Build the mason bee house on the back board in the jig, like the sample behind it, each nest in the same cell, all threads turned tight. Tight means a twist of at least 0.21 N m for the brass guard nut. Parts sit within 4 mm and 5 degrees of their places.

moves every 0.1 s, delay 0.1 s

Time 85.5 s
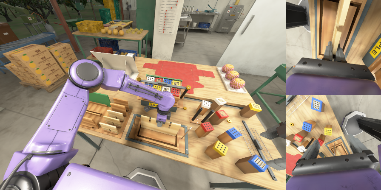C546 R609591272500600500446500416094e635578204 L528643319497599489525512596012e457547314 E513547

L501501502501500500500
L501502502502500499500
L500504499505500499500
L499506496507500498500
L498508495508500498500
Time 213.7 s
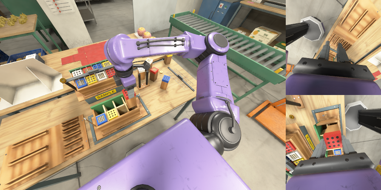C556 R485597318500600500549500413052e566552337 L387588238500600500422500562026e387574165 E469557

hold
R500503500
R500507501
R501511501
R501512502e500509502
R501511501e500509502
R500509501
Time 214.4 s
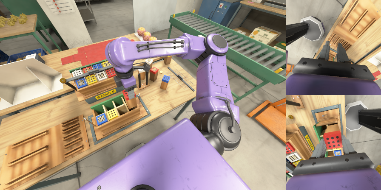C556 R485600318500600500549500413052e566554338 L387588238500600500422500562026e387574165 E469557

R500508500
R500507500
R500507499
R500508500
R500513500
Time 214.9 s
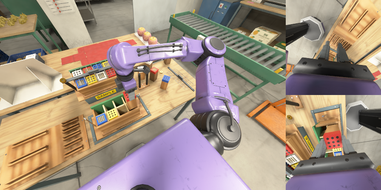C556 R485603318500600500549500413052e566556338 L387588238500600500422500562026e387574165 E469557

R500519500
R501528500
R501536499e500520503
R501542499e498525503
R500544499e498526503
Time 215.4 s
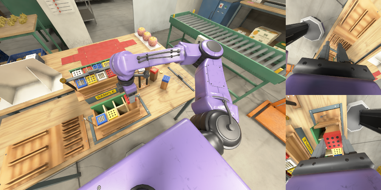C556 R485611318500600500549500413052e566560339 L387588238500600500422500562026e387574165 E469557

R500544500e500527503
R501542499
R501535499
R501526499
R501515499
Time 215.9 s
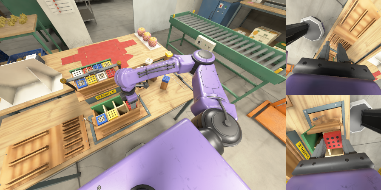C556 R485628318500600500549500413052e566570340 L387588238500600500422500562026e387575165 E469557

hold
hold
R500501500
hold
hold
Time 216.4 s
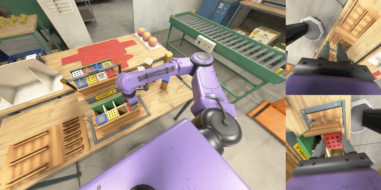C556 R485632318499600500549500413052e566572340 L387588238500600500422500562026e387575165 E469557

R500501500500501499510
R500501500500501499504
hold
R500500500500500500500
R500495500
R500487500
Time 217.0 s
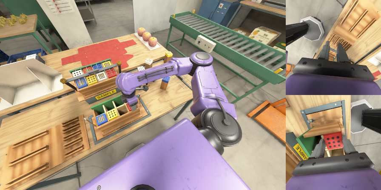C556 R485632318500600500548500412056e566572340 L387588238500600500422500562026e387575165 E469557

R504474501e504488498
R510460504500501500500e514482497
R521452508500503500500e526480493
R535451514500505500500
R547456518500506500500
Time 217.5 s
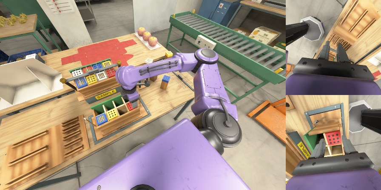C556 R487622319500600500548500412056e569567339 L387588238500600500422500562026e387574165 E469557

R556462520500507500500
R560466521499508500500
R563470521499509500500
R564471520499509499500
R565472519500509499500
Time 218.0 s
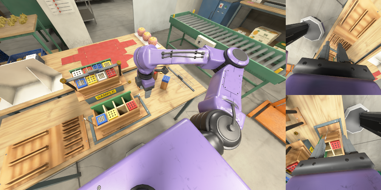C556 R510606327499600500538500407056e596563327 L387588238500600500422500562026e387574165 E469557

R565472518500508499500
R565472517500508499500
R565472516500508499500
R565473515500509499500
R560475513500508499500
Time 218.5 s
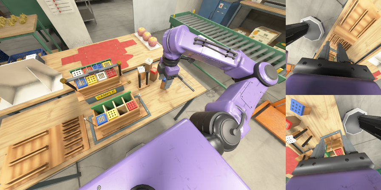C556 R534595334499600500527500404056e612569311 L387588238500600500422500562026e387574165 E469557

R552479511500507499500
R538485508500505499500
R522491505
hold
R503499501
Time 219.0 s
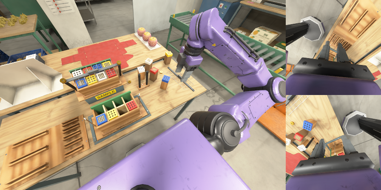C556 R551588338499600500520500402056e617573304 L387588238500600500422500562026e386574165 E469557

hold
R501500500500500500500
hold
hold
hold
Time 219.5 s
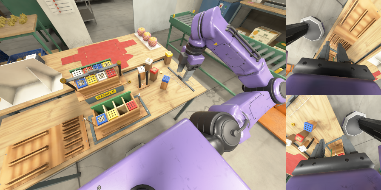C556 R552588338500600500519500402056e617573303 L387588238500600500422500562026e387574165 E469557

B500500495
B500500487
B500500476
L501500501 B500500466
B500500456
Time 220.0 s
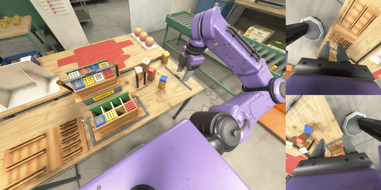C556 R552587338500600500519500402056e616573305 L387588238500600500422500562026e387574164 E469557

R501500500 B500500447
B500500439
L500500501500501500500 B500500432
R501500500 B500500426
B500500421
